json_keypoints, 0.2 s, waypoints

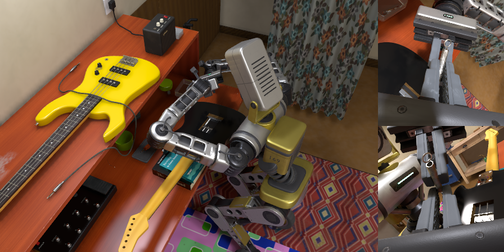R 349 -122 215, -53 84 11, 77 53 -36, 7. L 358 -114 244, 23 -75 -62, -76 -54 36, 7. Base. Camera -303 1009 1368, 39 -56 -73, -84 -55 -3
{"right": {"points": [413.1, -222.3, 201.4, 339.2, -128.7, 219.9, 359.5, -114.5, 210.3]}, "left": {"points": [329.5, -23.4, 318.4, 347.5, -120.7, 249.3, 367.8, -106.4, 239.6]}, "base": [0.0, 0.0, 0.000]}

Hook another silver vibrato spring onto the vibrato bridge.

{"right": {"points": [413.2, -222.3, 201.4, 341.8, -126.8, 218.6, 357.1, -116.2, 211.4]}, "left": {"points": [330.2, -22.6, 317.8, 349.8, -118.9, 248.1, 365.1, -108.3, 240.7]}, "base": [-0.1, 0.0, 0.000]}
